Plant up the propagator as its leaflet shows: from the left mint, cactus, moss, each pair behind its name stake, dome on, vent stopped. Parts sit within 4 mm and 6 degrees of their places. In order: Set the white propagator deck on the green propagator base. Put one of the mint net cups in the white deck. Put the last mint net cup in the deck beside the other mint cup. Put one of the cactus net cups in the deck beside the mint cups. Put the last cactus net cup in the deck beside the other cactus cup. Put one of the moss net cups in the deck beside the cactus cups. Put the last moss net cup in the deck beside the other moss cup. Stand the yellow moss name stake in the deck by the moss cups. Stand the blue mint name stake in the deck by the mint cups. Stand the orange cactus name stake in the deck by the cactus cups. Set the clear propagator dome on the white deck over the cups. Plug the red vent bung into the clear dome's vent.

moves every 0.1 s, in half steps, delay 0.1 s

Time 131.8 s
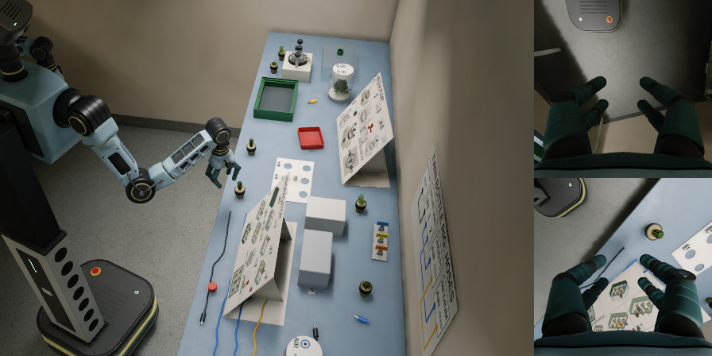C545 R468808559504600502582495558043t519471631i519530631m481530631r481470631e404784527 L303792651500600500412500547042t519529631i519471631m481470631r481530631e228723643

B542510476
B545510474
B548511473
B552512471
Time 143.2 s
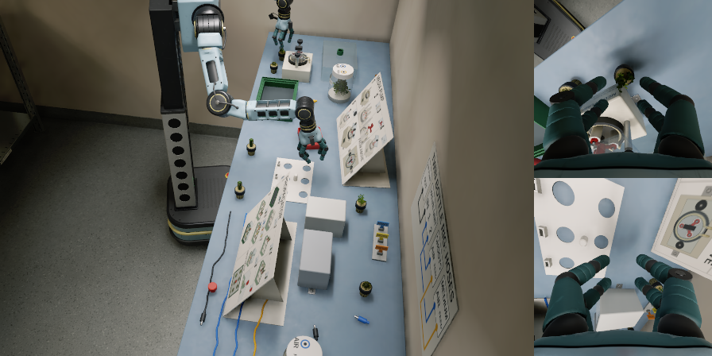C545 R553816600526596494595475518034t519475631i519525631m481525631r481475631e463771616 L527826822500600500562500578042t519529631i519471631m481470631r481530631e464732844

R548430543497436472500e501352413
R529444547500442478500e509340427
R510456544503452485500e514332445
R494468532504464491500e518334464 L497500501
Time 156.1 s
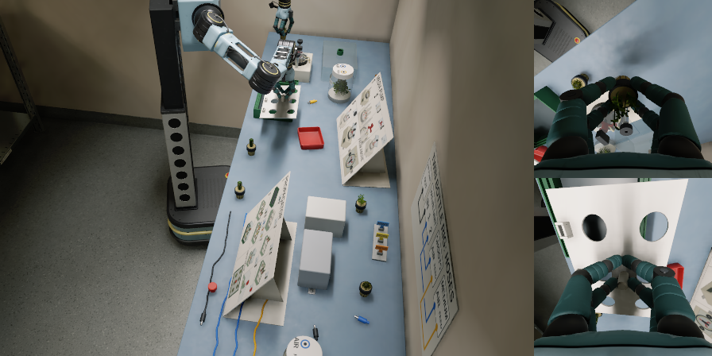C545 R524816700501600499599499485000t519492631i519506630m481514631r481485631e503749628 L527812823500600500563500578017t519517630i519483630m481482631r481519631e460728846

R422496628 Li502513495m502516494r502484494
R421498627e525532616 Li502513495m502516494r502484494
R421498627e518528623 Li502513495m502516494r502484494
R423498624e510524625 Li502513495m502516494r502484494
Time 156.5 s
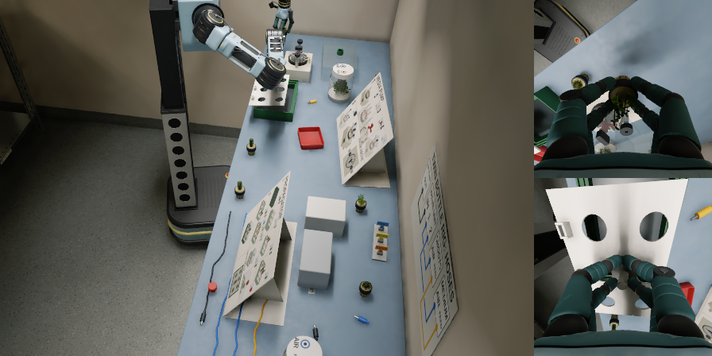C545 R512816721500600499599500484000t519492631i519506630m481514631r481485631e508756645 L527811823500600500563500578017t519517630i519483630m481482631r481519631e460728846

R426496619 Li502513495m502516494r502484494
R437496598 Li502513495m502516494r502484494
R451496576 Li502513495m502516494r502484494
R469498544 Li502513495m502516494r502484494
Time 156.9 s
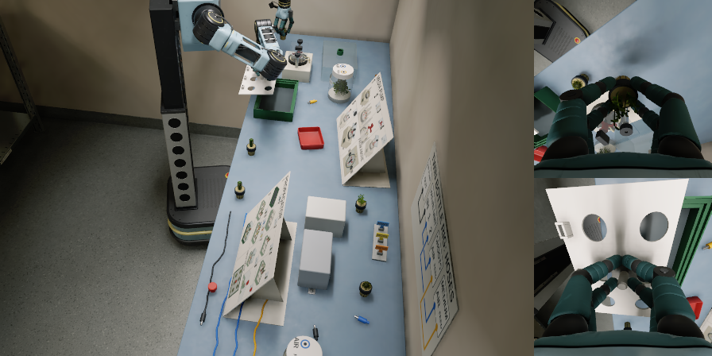C545 R500816741500600499599500485000t519492631i519506630m481514631r481485631e509760665 L527812823500600500563500578017t519517630i519483630m481482631r481519631e460728846

R484498521 Li502513495m502516494r502484494
Li502513495m502516494r502484494
Li502513495m502516494r502484494
Li502513495m502516494r502484494
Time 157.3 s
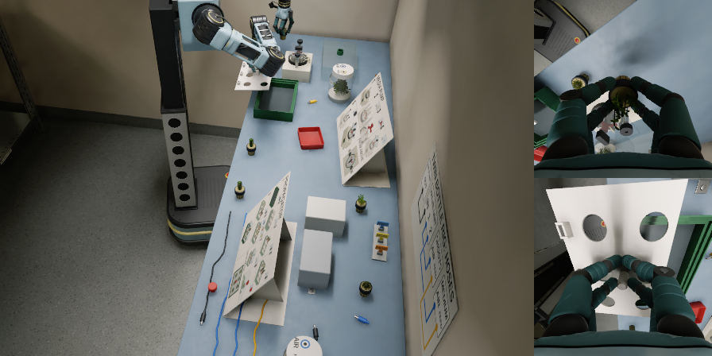C545 R496816747500600499599500485000t519492631i519506630m481514631r481485631e508761671 L527811823500600500563500578017t519517630i519483630m481482631r481519631e460728846

Li502513495m502516494r502484494
Li502513495m502516494r502484494
Li502513495m502516494r502484494
R498498496 Li502513495m502516494r502484494
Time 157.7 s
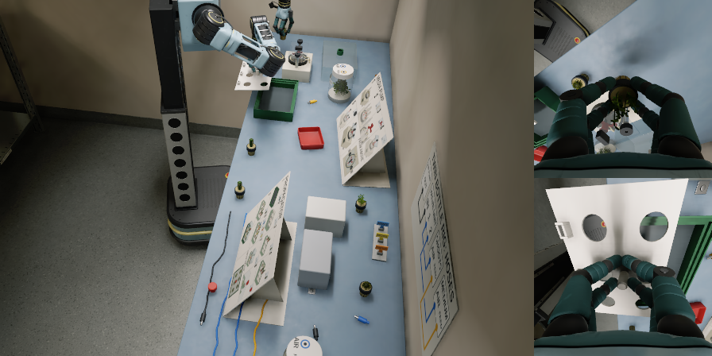C545 R496816747500600500599500485000t519492631i519506630m481514631r481485631e508761671 L527812823500600500563500578017t519517630i519483630m481482631r481519631e460728846

R499498494 Li502513495m502516494r502484494
Li502513495m502516494r502484494
Lt499493498i502513495m502516494r502484494
Li502513495m502516494r502484494
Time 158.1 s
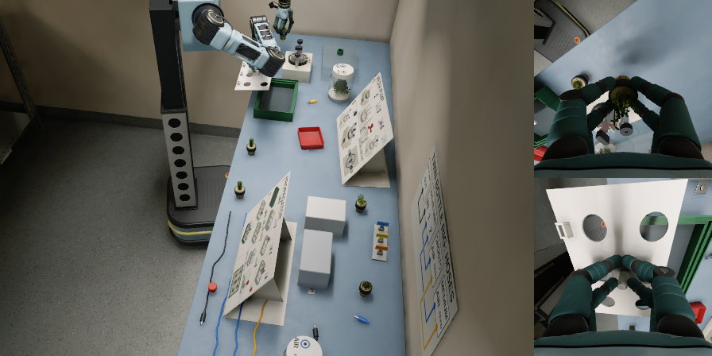C545 R496816747500600500599500485000t519492631i519506630m481514631r481485631e508761671 L527811823500600500563500578017t519517630i519483630m481482631r481519631e460728846

Li502513495m502516494r502484494
Li502513495m502516494r502484494
Li502513495m502516494r502484494
R508498491502500501500 Li502513495m502516494r502484494
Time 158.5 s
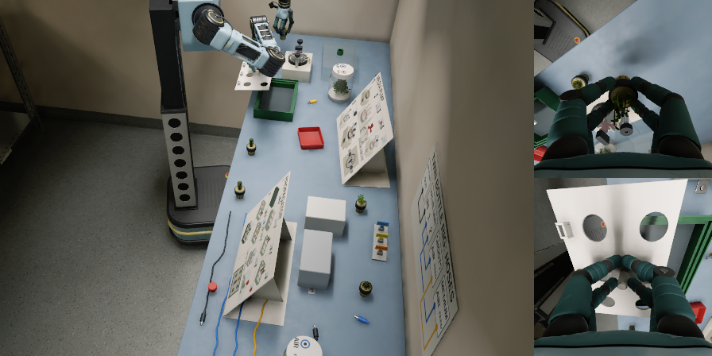C545 R497816747500600500599500485000t519492631i519506630m481514631r481485631e508761671 L527812823500600500563500578017t519517630i519483630m481482631r481519631e460728846

R525498483502500504500 Li502513495m502516494r502484494
R551498469501500506500 Li502513495m502516494r502483494
R577500454501500510500 Li502513495m502516494r502483494
R596504443501502513500 Li502513495m502516494r502483493
